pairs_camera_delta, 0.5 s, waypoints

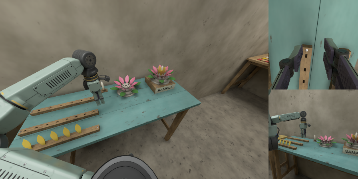R -207 59 537, 1 77 64, 45 57 -69, 36. Base. Camera 1349, 0 -76 -65

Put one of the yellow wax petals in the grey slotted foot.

position x=-59 y=+56 z=-64 rotation rx=+0.6 ry=+46.7 rz=+40.4
